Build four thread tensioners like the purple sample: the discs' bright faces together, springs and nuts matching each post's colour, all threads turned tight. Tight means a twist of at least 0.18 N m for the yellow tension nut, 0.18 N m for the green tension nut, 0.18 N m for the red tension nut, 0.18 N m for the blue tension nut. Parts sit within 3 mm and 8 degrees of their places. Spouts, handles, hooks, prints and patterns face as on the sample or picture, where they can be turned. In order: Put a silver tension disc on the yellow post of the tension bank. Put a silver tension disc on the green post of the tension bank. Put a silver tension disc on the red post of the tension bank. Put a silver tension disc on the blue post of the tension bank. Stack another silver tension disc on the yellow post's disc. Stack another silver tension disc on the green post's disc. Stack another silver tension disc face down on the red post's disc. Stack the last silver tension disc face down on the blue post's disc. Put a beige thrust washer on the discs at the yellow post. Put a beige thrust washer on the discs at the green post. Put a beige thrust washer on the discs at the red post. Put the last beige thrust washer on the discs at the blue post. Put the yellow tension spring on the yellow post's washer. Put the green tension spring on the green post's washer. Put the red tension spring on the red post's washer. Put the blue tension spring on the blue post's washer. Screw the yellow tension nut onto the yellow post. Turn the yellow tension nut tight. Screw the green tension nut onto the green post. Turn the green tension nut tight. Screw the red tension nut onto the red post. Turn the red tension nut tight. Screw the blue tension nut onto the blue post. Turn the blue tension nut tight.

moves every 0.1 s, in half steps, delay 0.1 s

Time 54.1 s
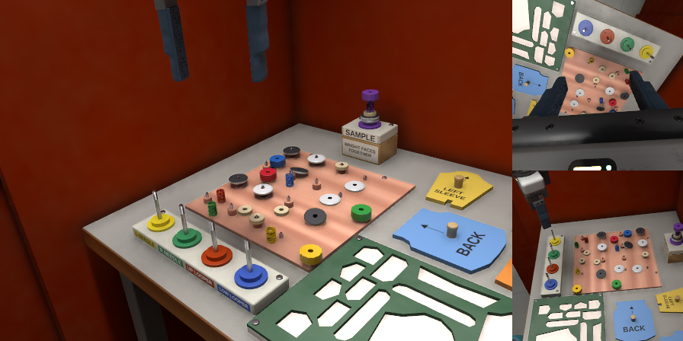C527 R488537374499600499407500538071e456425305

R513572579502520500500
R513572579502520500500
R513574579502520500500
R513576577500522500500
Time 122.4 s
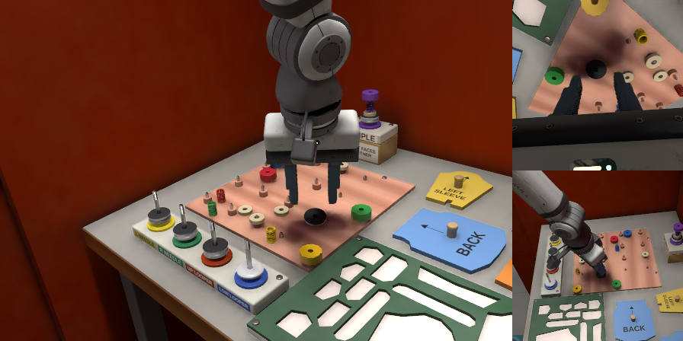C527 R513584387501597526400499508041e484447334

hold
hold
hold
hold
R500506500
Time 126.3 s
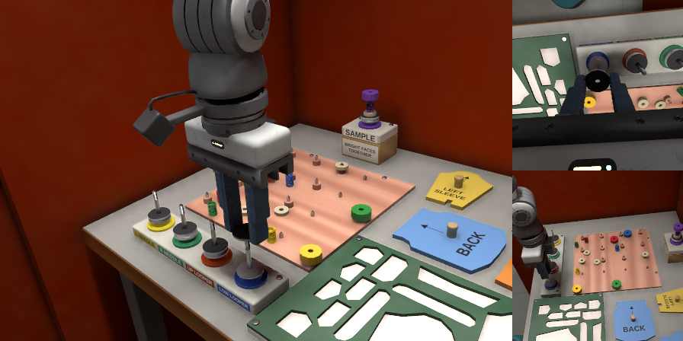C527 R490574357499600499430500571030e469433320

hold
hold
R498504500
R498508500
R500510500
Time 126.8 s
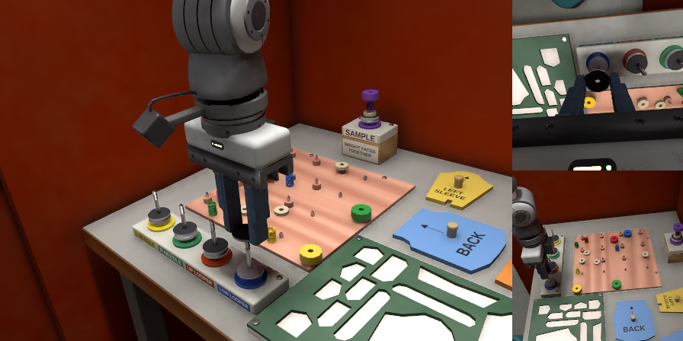C527 R490575357499600499430500571030e469433321

R500510500
R500510500
R500512500
R500512500
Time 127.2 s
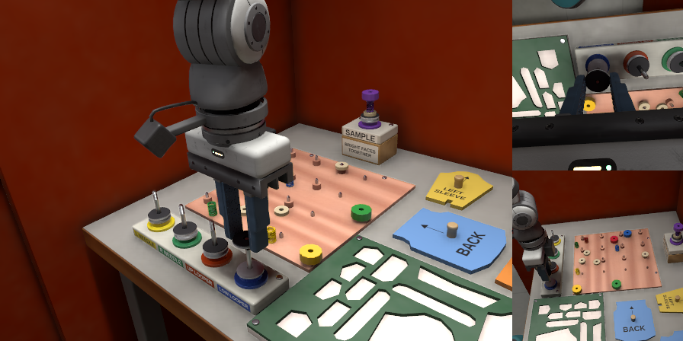C527 R490577357499600499430500571030e470435323

R500510500
R500510500
R500510500
R500510500
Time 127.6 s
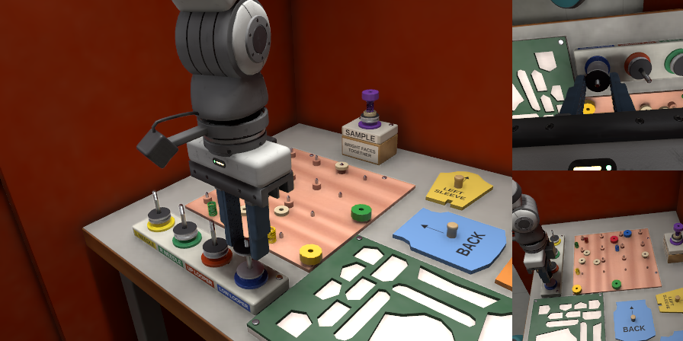C527 R490580357499600499430500571030e471436325

R500510500
R500510500
R500510500
R500510500
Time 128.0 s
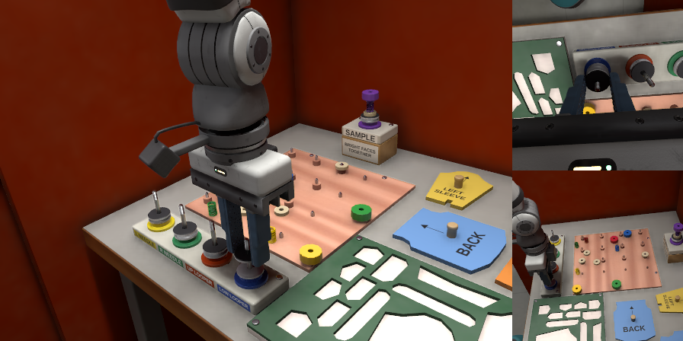C527 R490582357499600499430500571030e473438327

R500512500
R500512500
R500510500
R500510500
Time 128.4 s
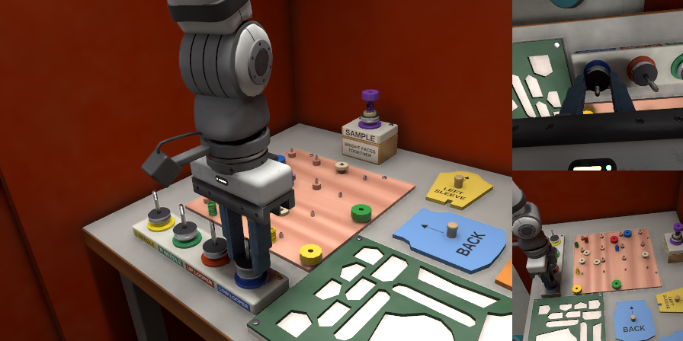C527 R490585357499600499430500571030e474439329

R500508500
hold
hold
hold
hold
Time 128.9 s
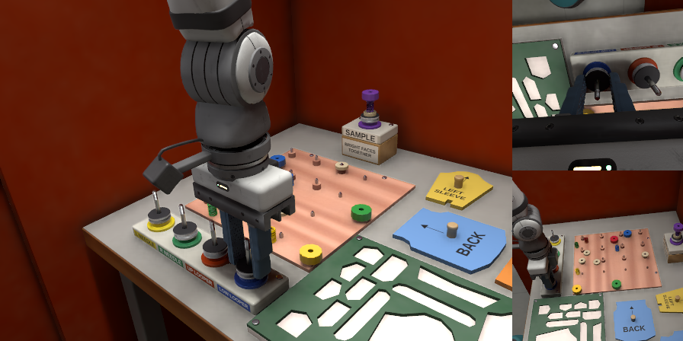C527 R490586357499600499430500571030e474440330

hold
hold
hold
R500500500500500500511
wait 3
R500498498
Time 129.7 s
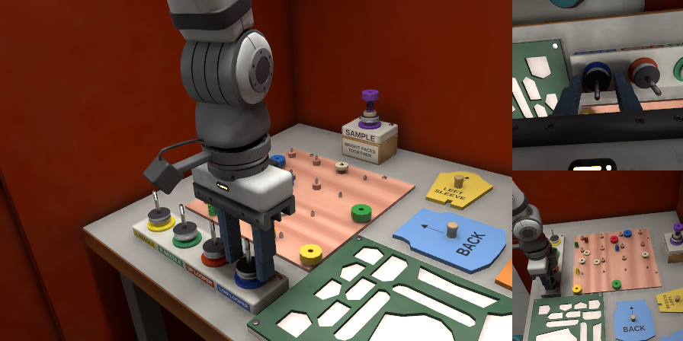C527 R490586357499600499430500571041e474440330

R500490498
R500476500
R498458502500502500500
R499442506500506500490
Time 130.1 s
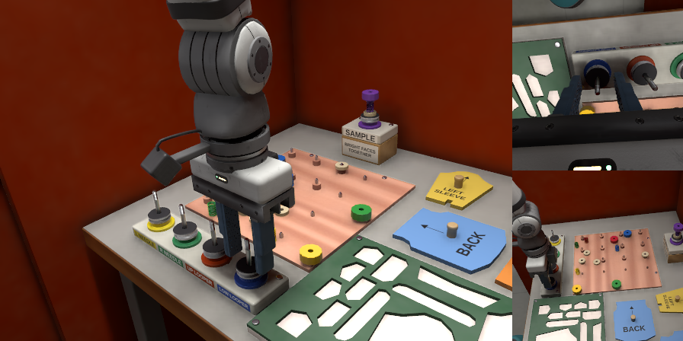C527 R490581357499600499430500572041e472437326

R499450525500518500500
R498470546500530500500
R495490560500536500500
R496502564500538500500
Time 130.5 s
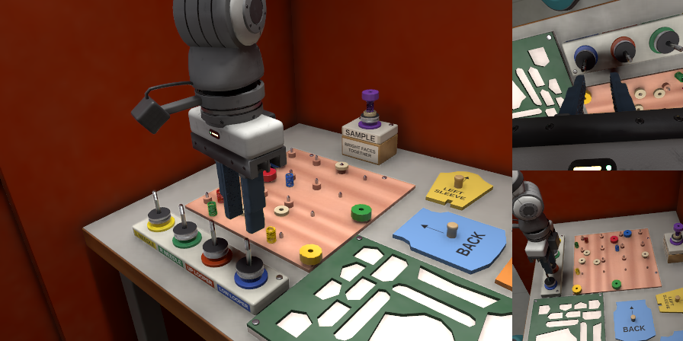C527 R490574366499600500445500584031e468435324

R495510562500538500500
R496512564500538500500
R495512562500538500500
R497512562500538500500
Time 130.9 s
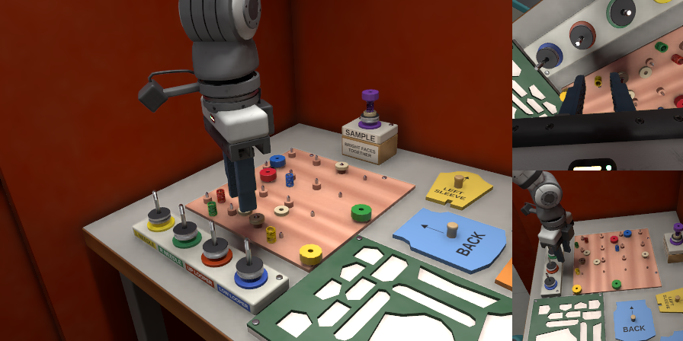C527 R489576380499600499472501596031e468440333

R497512562500538500500
R495514562502538500500
R494520559502538500500
R497526554500536502500
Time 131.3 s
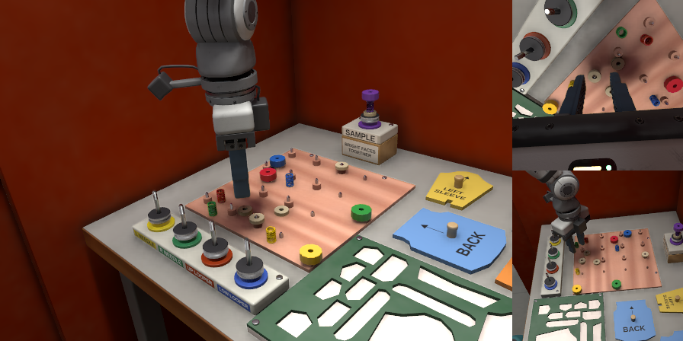C527 R488579393500600499501501600031e468446341

R498528537500528502500
R500528518502518500500
R499518504502510500500
R500506500
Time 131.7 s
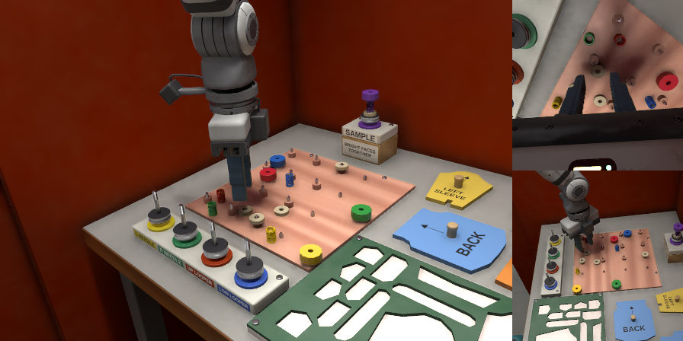C527 R487585399499600499517501599031e469452347

hold
hold
R500506500
R500514500
R500524500500500498500
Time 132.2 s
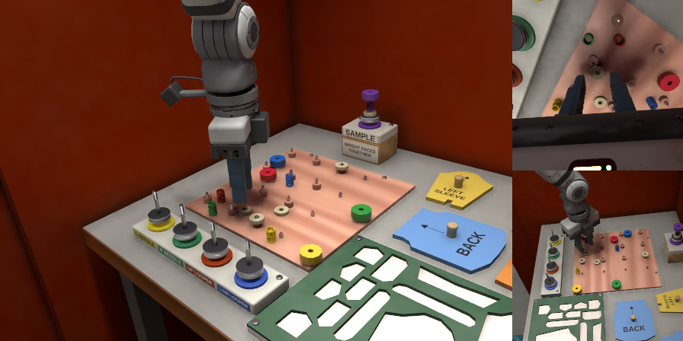C527 R487586399499600500517501599031e469453347

R500530498
R500526500
R500518500
hold
